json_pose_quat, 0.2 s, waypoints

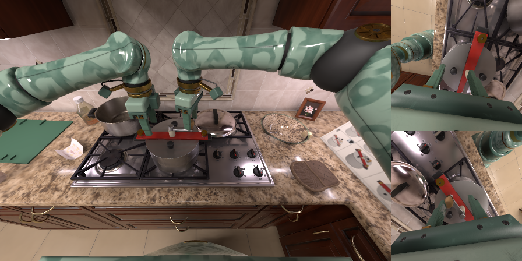R 462 16 296, 0 0 -100, -93 35 0, 53. L 435 150 298, -1 0 -100, 100 -2 -1, 54. Base. Head 0 45. Camera 113 -2 597, 71 0 -71, 0 -100 0
{"right": {"position": [0.462, 0.016, 0.296], "rotation": [0.002, -0.568, 0.823, -0.001], "gripper": 0.053}, "left": {"position": [0.435, 0.150, 0.298], "rotation": [0.005, -0.713, -0.702, 0.003], "gripper": 0.054}, "base": [0.000, 0.000, 0.000], "head": [0.001, 0.784]}

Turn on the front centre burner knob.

{"right": {"position": [0.479, -0.037, 0.297], "rotation": [0.002, -0.467, 0.884, -0.001], "gripper": 0.056}, "left": {"position": [0.456, 0.105, 0.307], "rotation": [0.002, -0.716, -0.699, 0.000], "gripper": 0.057}}
